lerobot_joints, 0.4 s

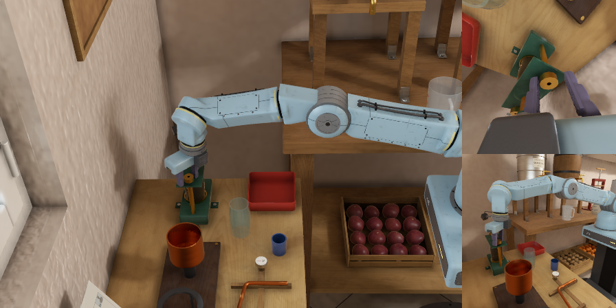R joints 4 72 2 28 -29 88 -165, 800 -50 168, 9 -3 -100, 69 72 4, 37. Torso joints 582. Camera 545 1181 1224, 10 -78 -62, -100 -7 -6
{"j1.pos": 3.8, "j2.pos": 72.3, "j3.pos": 1.7, "j4.pos": 28.4, "j5.pos": -29.2, "j6.pos": 88.0, "j7.pos": -164.8, "grip.pos": 52, "t1.pos": 582.3}

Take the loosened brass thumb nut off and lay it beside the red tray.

{"j1.pos": 2.8, "j2.pos": 70.4, "j3.pos": -1.8, "j4.pos": 32.6, "j5.pos": -24.7, "j6.pos": 86.6, "j7.pos": -136.0, "grip.pos": 56, "t1.pos": 582.3}
